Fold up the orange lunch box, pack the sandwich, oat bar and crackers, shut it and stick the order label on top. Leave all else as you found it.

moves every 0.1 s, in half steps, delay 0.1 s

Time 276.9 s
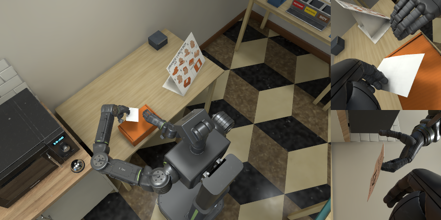C560 R458864449463544582415448490038t517514604i511565605m502564606r489563602l477565592e568870426 L423855442483598489444482419066t512500604i518421605m503422605r489421602l477422591e412808356

R513476474534484455500 L530488527489512542500
R506476477534484455500t498501500 L530488527490514541500e523456560
R498476477534484455500 L528488526490514541500e524444556
R493476477534484455500e475490531 L530488524490514541500e529438560
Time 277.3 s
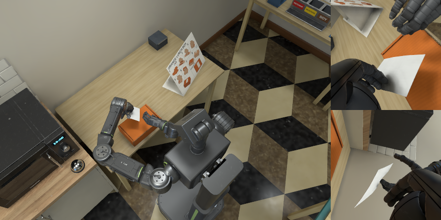C560 R460860446466538586408470477038t515514604i511565605m502564605r489564602l477566592e567867432 L426854446464592486444466424066t512500604i518421605m503421605r489421602l478423591e414804362

R490478474534484455500t499500500e454484540 L530490524490512541500e536438560
R489476473534484455500e447482540 L530488524490512541500e542438562
R486476473534484455500e441484532 L527490524490512541500e548440562
R481478472531484458500e442500502 L527490524490512541500e552452560
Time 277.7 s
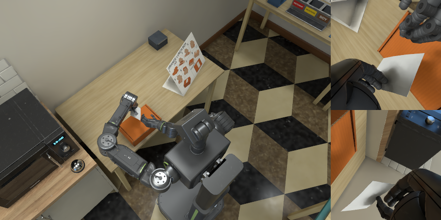C560 R458857442467530589406498466038t514514604i511565605m502564605r489564602l477566592e561865438 L430852450443581484448450431066t512500604i518421605m503421605r489421602l478423591e419794372

R465484464522488469500e438518460 L527490524490514541500e555464560
R450490454e436530427 L526490521491512539500e556470555
R444498455e438526427 L520492516493510528500e544478541
R445502466e448514447 L512494507496506517500
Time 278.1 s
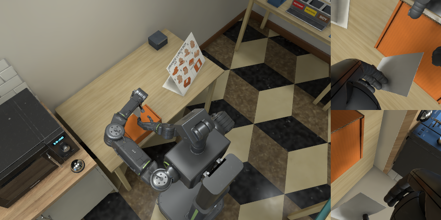C560 R453854437466525591410517461038t513514604i511566605m502564605r489564602l477566592e551866435 L433850454426565484457436437066t512500604i518421605m503421605r489421602l478423591e427787381

R457506493
R466508519
R479508526 L501500498500500500500
Rt499501500
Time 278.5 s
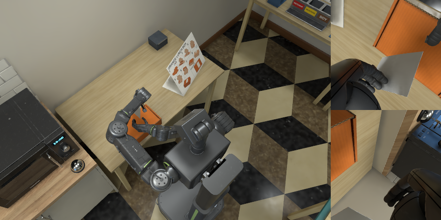C560 R445855436466525591410518461038t513514604i511566605m502564605r489564602l477566592e544868429 L434850455422561485459433439066t512500604i518421605m503421605r489421602l478423591e430785384

hold
hold
hold
L501498498
hold
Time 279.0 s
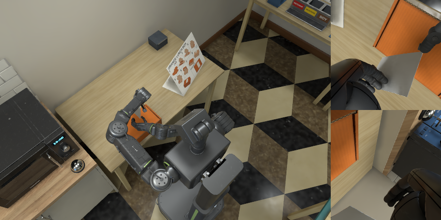C560 R445856438466525591410518461037t513515604i511566605m502564605r489564602l477566592e544867430 L434850455423562485459433439066t512500604i518421605m503421605r489421602l478423591e430785384

R499500502503500493500
R495502506509498479500
R488504511514498470500i499503500m501500500r500499500l500499500
R483506517515496466500t500507499i499501500m501498500
R483508525513498472500t500501500i499502500m501498500
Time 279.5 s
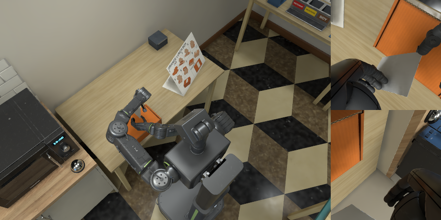C560 R444856439467524591412526461037t513515604i511566605m502564605r489564602l477565592e542866431 L434850455423562485459433439066t512500604i518421605m503421605r489421602l478423591e430785384

R487510536508498481500t500504500m501498500
R492510542t501510498i499497499m501496499r500499500l500499500
R492510548t500499500i499499500m501497500
R496508540t500499500i499503500m501499500
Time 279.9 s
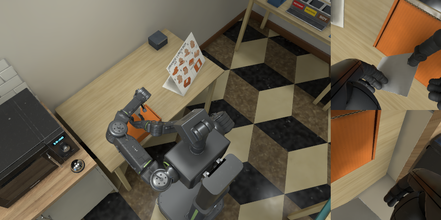C560 R441858444469523592416540462031t513521604i511565605m502564605r489563602l477565592e538863435 L434850455423562485459433439066t512500604i518421605m503421605r489421602l478423591e430785384

R497504526t499493501i498501500m501499500
Ri498501500m501499500
R500500503
Rt500504500i499499500m501495500r500495500l500495500
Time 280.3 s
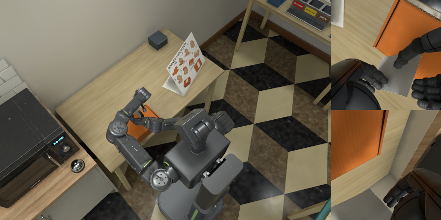C560 R440859449469523592417540462033t512518604i511564605m502563605r489562602l477564592e539862437 L434850455423562485459433439066t512500604i518421605m503421605r489421602l478423591e430785384

hold
Ri499499500m501494500r500495500l500495500
Rt500503501i499498500m501494500r500495500l500495500
Rt500503501m501494500r500495500l500495500
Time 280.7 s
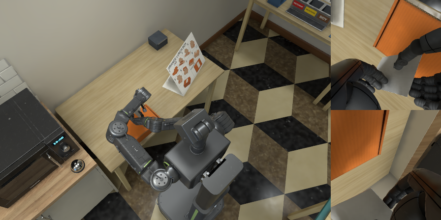C560 R440859449469523592417540462027t512521604i512561605m503560606r489558602l477559592e539862437 L434850455423562485459433439066t512500604i518421605m503421605r489421602l478423591e430785384

Rt500504500i498498500m501493499r500495500l500495500
Rt500506500i498498500m501493499r500495500l500495500
Rt500506499i498498500m501493499r500495500l500495500
Rt500505500i498498500m500494500r500495500l500495500
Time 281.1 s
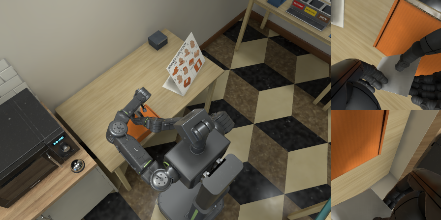C560 R440859449469523592417540462017t513526605i512556605m503554606r489552602l477553592e539862437 L434850455423562485459433439066t512500604i518421605m503421605r489421602l478423591e430785384

Rt500505500i498499500m500494500r500495500l500495500
Rt500504500i498499500m500493499r500494500l500495500
Rt500505500i498498500m501492499l500495500
Rt500505500i499498500m501493499
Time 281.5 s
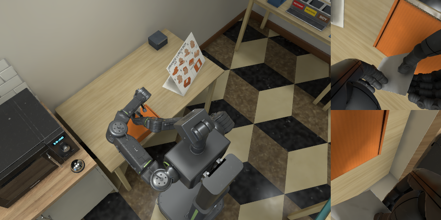C560 R440859449469523592417540462006t513532605i513552605m503549606r489545602l477547592e539862437 L434850455423562485459433439066t512500604i518421605m503421605r489421602l478423591e430785384

Ri500497500
Ri501497500
Ri501497500
Rt500506498i502499500m500497499r500498500l500498500
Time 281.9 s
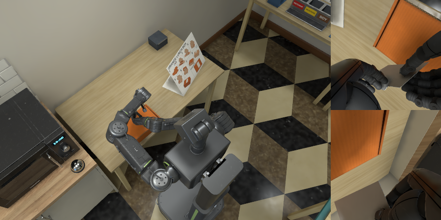C560 R440859449469523592417540462000t513535605i513549605m503544606r489542602l477543592e539862437 L434850455423562485459433439066t512500604i518421605m503421605r489421602l478423591e430785384

Rt501514495i501496498m500496498
Rt502520491i501493496m500494496
Rt502520491i501491496m501493496
Ri501490496
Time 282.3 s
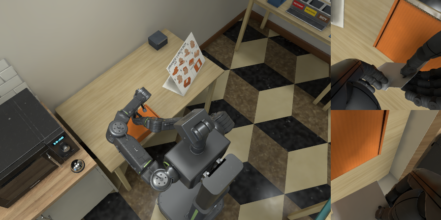C560 R440859449469523592417540462000t513537604i515548605m503543606r489541602l477542592e539862437 L434850455423562485459433439066t512500604i518421605m503421605r489421602l478423591e430785384

Ri502489496
Rm500492496
Rt500516493
hold
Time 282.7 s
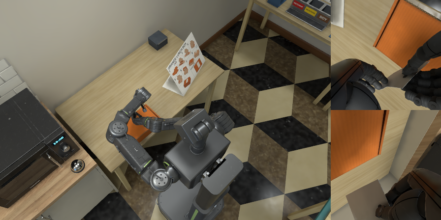C560 R440859449469523592417540462000t514539604i516548605m504543606r489541602l477542592e539862437 L434850455423562485459433439066t512500604i518421605m503421605r489421602l478423591e430785384

Rm501493497
hold
L507498498
L510496498
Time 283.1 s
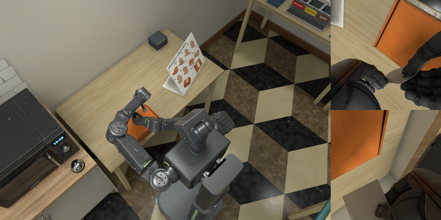C560 R440859449469523592417540462000t515539604i516548605m504543606r489541602l477542592e539862437 L434850455423562485459433439066t512500604i518421605m503421605r489421602l478423591e430785384

L514494499
L516492500
L516492500e511488506
L514492499e512484507
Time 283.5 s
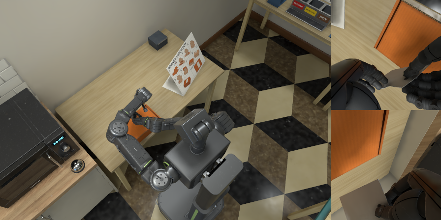C560 R440859449469523592417540462000t515539604i516548605m504543606r489541602l477542592e539862437 L436849455423562485459433439066t512500604i518421605m503421605r489421602l478423591e431784384

L515492497e514480509
L515492497e512484507
Rt498515493m500493496 L515492497
L517492498
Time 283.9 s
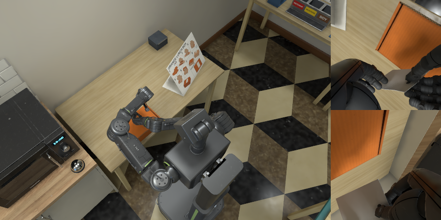C560 R440859449469523592417540462000t515539604i516548605m504543606r489541602l477542592e539862437 L438848455423561485459433439066t512500604i518421605m503421605r489421602l478423591e432782385

L516490500
L516490500
L514490501
L514492501
